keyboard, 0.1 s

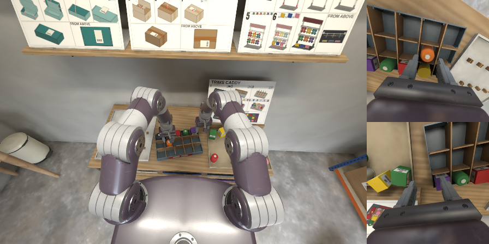R 123 820 502, -2 100 0, -98 -2 -17, 60. L -95 827 433, -1 100 -2, -98 -1 -18, 48. Base. Camera 1755, 0 82 57, 100 0 0

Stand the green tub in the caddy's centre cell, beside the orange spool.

R> d24 f1 s5 L> r1
